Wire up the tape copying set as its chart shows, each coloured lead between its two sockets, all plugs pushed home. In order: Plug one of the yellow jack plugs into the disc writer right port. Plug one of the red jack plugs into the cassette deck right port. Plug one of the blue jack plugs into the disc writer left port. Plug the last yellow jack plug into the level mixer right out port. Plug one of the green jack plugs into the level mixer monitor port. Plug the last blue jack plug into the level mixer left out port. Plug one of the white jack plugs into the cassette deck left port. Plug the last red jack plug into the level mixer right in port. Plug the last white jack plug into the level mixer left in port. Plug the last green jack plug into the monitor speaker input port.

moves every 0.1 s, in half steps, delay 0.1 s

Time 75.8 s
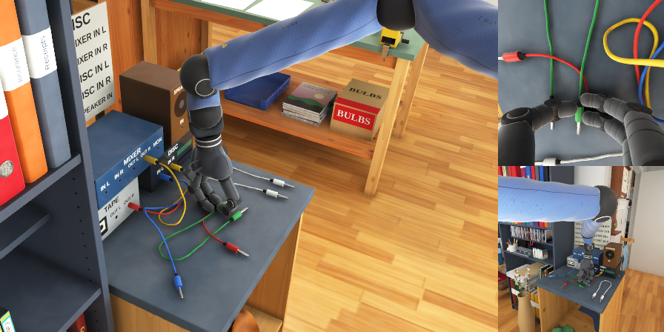C536 R491718494513599491426516565005t500483658i515508660m485513659e579587507

Rt500504498m500497499
Rt500505498i500496498
Rm500496499
R501494496
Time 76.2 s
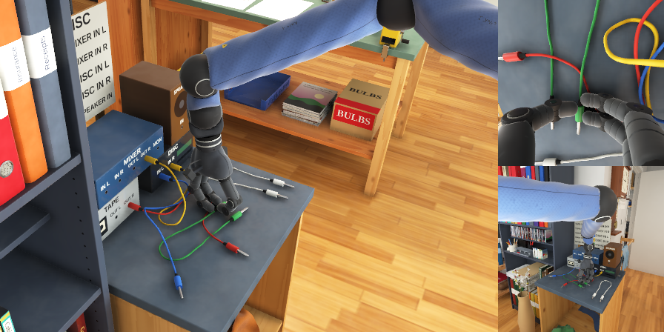C536 R491718494513599491426516565004t500484658i515508660m485513659e579587507

R501476496t500506497i500495497m500495498
R501454496500498500500
R496436499504488506500t500508496i500493497m500494497
R492434499509476510500
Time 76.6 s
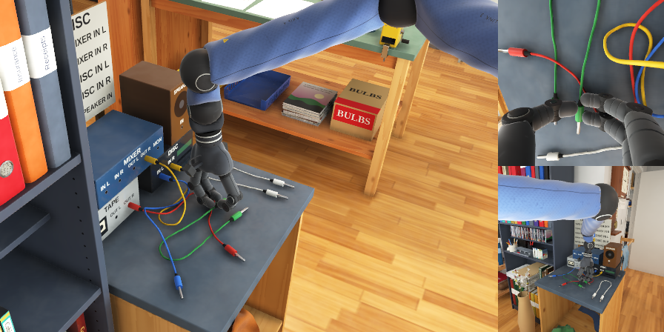C536 R491714494513599491426516565004t500484658i515508660m485513660e580585508

R489448502514466514500e517462507
R488466504515458517500t500509495i500492495m500493496e520468508
R485472505513452516500e520474508
R484470507512450513500t500510494i500491495m500492496e519476507
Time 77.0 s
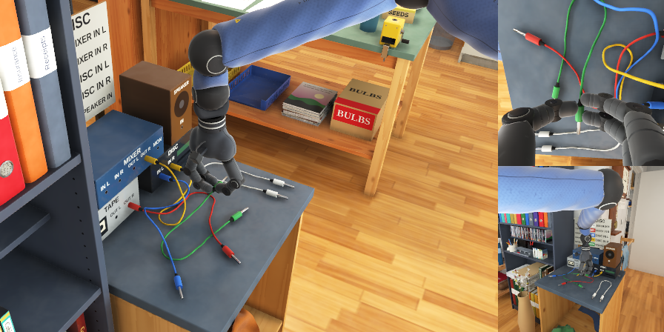C536 R489703495503600503411502545004t500484659i515508661m485513660e586576510

R482468508511448511500e516472504
R482468508510446508500
R482468508509444506500t500512493i500490494m500491495
R479464509507442505500
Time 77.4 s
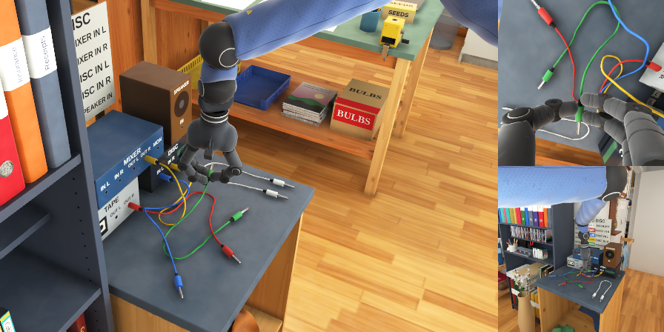C536 R484696498491599510400491500004t500484659i515508661m485513660e590568511

R481468510505442504500e508480501
R479470509505442504500t500513493i500489494m500489495e505476498
R479474509504442501500
R479480511501442498500t500514492i500488493m500488494
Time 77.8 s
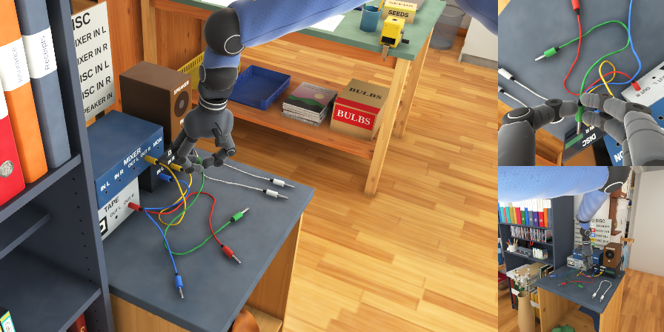C536 R479690501484598509411490456004t500484659i515508661m485513660e592562511

R479486511496444499500
R481494510493446497500t500515491i500487492m500487493
R484498509491452496500e480526496
R484500509489458496500t500516490i500486492m500486493e471532493
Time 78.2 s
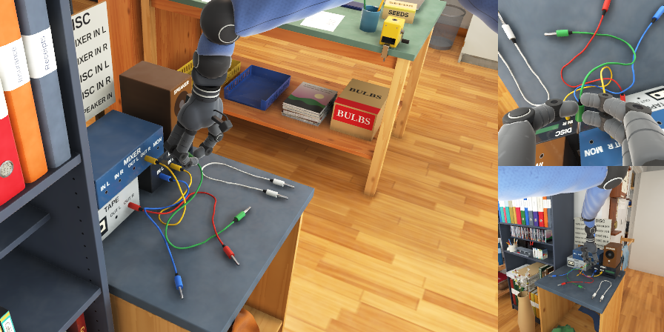C536 R474688503484599499437489423004t500484659i515508661m485513660e589563510

R483506511489466496500e461520485
R479504509493474495500
R480502507497486497500
R483502504t500517489i500485491m500486492
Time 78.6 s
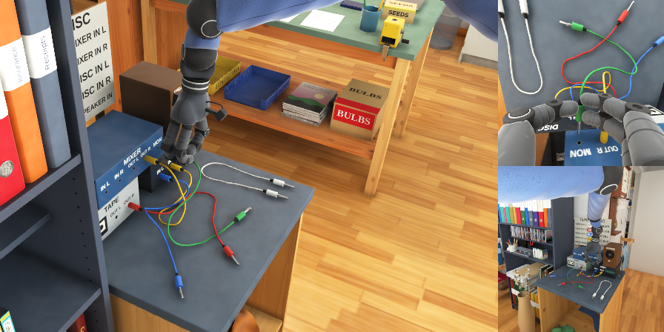C536 R469689506490599489457485411003t500484659i515508661m485513661e582565507

R493500502
hold
hold
R501496498
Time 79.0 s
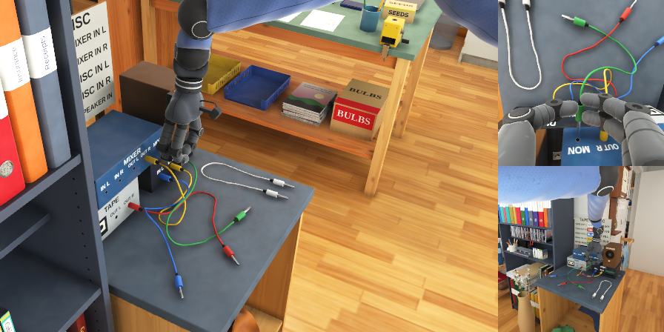C536 R468690507490599488457485411003t500484659i515508661m485513661e581565506

hold
hold
hold
R499494497
R496492500499500497500
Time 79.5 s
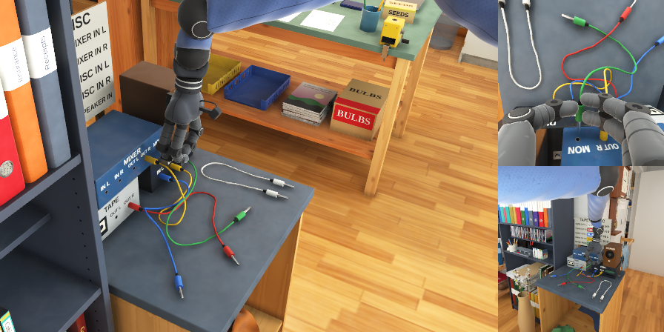C536 R467690507490599488457485411003t500484659i515508661m485513661e580565506

R493490502
R491492501499502497500
R490494503
R491496501
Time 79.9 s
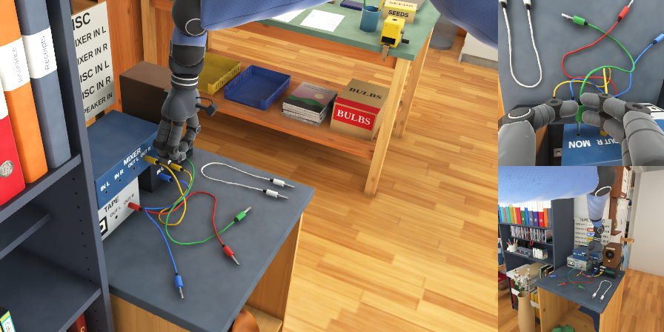C536 R465689508492599487456485412003t500484659i515508661m485513661e577566504

R491496501
R491496501
R490496503
R490496503
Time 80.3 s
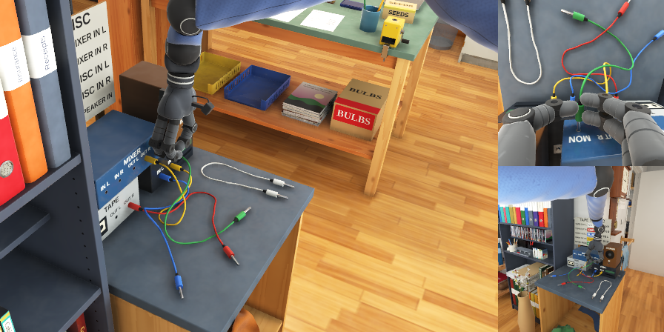C536 R464689509492599487456485412003t500484659i515508662m485512661e575566503

R490496503
R490496503500500500500
R489496502
R489496502
